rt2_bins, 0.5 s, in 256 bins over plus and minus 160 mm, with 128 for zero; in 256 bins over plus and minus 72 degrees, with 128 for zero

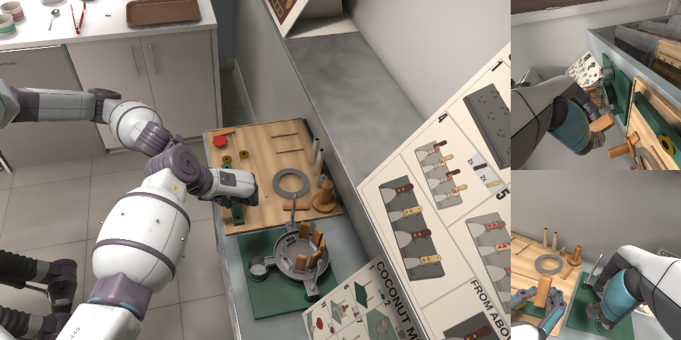R 734 -122 218, 9 17 -98, 99 -13 7, 13, tips 21 34 153, 23 82 155, 8 54 93. L 738 -10 140, 91 -1 -40, 1 100 0, 21, tips 22 -37 153, 30 -79 154, 6 -78 154. Base. Camera 633 -705 1027, 16 63 -76, 98 -22 2

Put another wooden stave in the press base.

0 128 129 127 129 128 128 227 128 128 128 128 128 128 128 128 128 117 52 133 127 93 129 241 128 128 128 128 128 128 128 128 128 128 128 128
